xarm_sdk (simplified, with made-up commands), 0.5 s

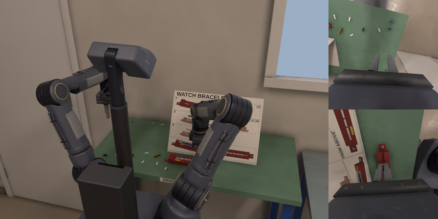R 349 -180 59, 0 0 -100, -100 0 0, 5. L 385 257 181, -1 0 -100, -11 99 0, 23. Base. Camera -766 -379 887, 84 27 -47, 29 -96 -3
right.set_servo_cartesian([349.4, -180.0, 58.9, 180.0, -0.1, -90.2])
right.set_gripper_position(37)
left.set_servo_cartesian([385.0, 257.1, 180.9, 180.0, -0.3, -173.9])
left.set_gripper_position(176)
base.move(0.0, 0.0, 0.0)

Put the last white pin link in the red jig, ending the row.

right.set_servo_cartesian([348.1, -179.6, 46.1, 177.7, -2.0, -89.7])
right.set_gripper_position(0)
left.set_servo_cartesian([385.1, 257.2, 180.8, 180.0, -0.3, -173.9])
